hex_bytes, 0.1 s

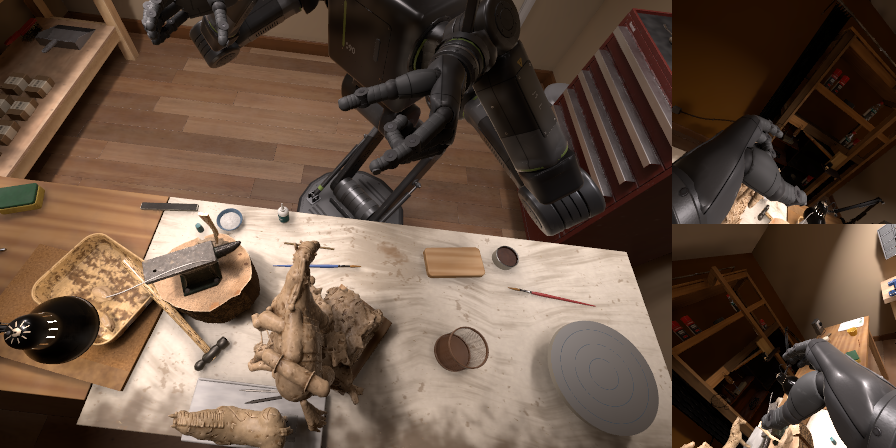R -214 323 508, 2 27 -96, -98 -17 -7, 90, tips 15 -6 124, 21 99 126, 4 100 125, -12 100 122, -28 100 105. L 48 262 254, -92 24 -30, -28 11 95, 62, tips 15 6 124, 15 -98 125, 6 -44 75, -10 -40 66, -21 -39 60. Camera 785, 5 88 47, 100 -6 0

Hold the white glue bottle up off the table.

7E07A286A84977F76746D8018487FD7FF7BF7FC8017C28008007C18008008008007DB85D81E75E7C176C8948017B87FC8008367FA800800800800800800800800800
